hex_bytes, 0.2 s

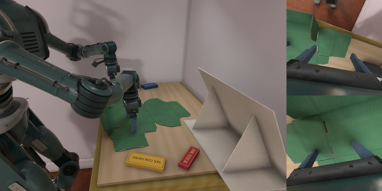R -56 430 712, 0 100 0, -27 0 96, 110. L -170 345 965, 3 100 1, -23 0 97, 110. Base. Camera 1237, 0 39 92, 100 0 0

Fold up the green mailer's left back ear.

80080080080080080000067994D8CF7E882479E000800800800
